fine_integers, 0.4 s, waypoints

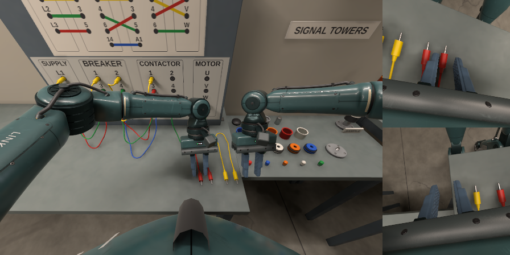R 353 -180 78, -49 -4 -87, -9 100 1, 26. L 377 -28 39, -49 -5 -87, -11 99 1, 26. Base. Head 0 44. Camera 111 0 496, 72 0 -69, 0 -100 0
35300,-18023,7842,1235,-26193,250,2637,37716,-2765,3867,1494,-26220,302,2644,0,0,0,3,7672

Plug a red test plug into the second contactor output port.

35301,-18025,7846,1232,-26192,250,2636,37611,-3131,1392,1694,-26248,367,2644,10,-4,-1,10,7667
